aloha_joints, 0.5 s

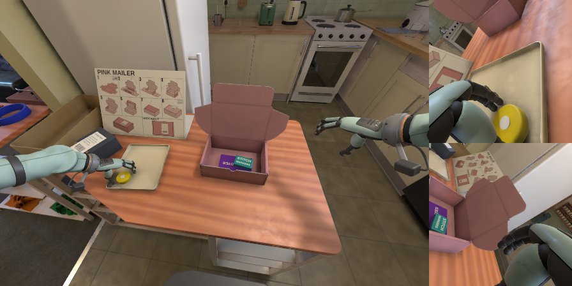R joints 41 83 -22 120 99 -55 15, 499 -247 1026, 27 11 -96, 67 69 27, 66, tips 12 0 104, 18 79 105, 3 79 105. L joints 27 94 -49 102 128 -31 -40, 431 419 818, 0 0 -100, -75 66 0, 67, tips 13 0 104, 18 -79 105, 3 -79 105. Torso joints 223. Base. Head 9 38. Camera 155 13 1347, 68 12 -73, 15 -99 -2
[0.473, 1.648, -0.854, 1.774, 2.234, -0.545, -0.702, 0.83, 0.013, 0.000, 0.104, 0.018, -0.079, 0.105, 0.003, -0.079, 0.105, 0.718, 1.455, -0.383, 2.097, 1.734, -0.951, 0.256, 0.82, 0.012, 0.000, 0.104, 0.018, 0.079, 0.105, 0.003, 0.079, 0.105, 0.223, 0.000, 0.000, 0.000, 0.149, 0.663]

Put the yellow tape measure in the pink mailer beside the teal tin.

[0.477, 1.645, -0.853, 1.769, 2.235, -0.551, -0.700, 0.67, 0.013, -0.007, 0.104, 0.018, -0.073, 0.105, 0.003, -0.074, 0.105, 0.718, 1.455, -0.383, 2.097, 1.734, -0.951, 0.256, 0.81, 0.012, 0.000, 0.104, 0.018, 0.078, 0.105, 0.003, 0.079, 0.105, 0.223, 0.000, 0.000, 0.000, 0.149, 0.663]
